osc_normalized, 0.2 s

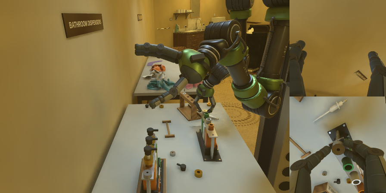R 265 -56 152, -1 0 -100, -93 36 1, 26, tips 0 -23 145, 12 20 146, -12 19 146. L 512 496 521, 96 28 -8, -25 64 -73, 126, tips 0 75 145, 12 -74 147, -12 -74 147. Base. Camera 467 962 653, 11 -92 -37, -99 -9 -7

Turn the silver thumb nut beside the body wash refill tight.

[0.002, -0.005, 0.002, 0.008, -0.002, 0.628, 0.57, 0.000, 0.000, 0.000, 0.000, 0.009, 0.001, 0.000, 0.016, 0.000, 0.000, -0.004, 0.001, 0.000, 0.000, 0.000, -1.00, 0.000, 0.000, 0.000, 0.000, 0.000, 0.000, 0.000, 0.000, 0.000, 0.000, 0.000, 0.000]
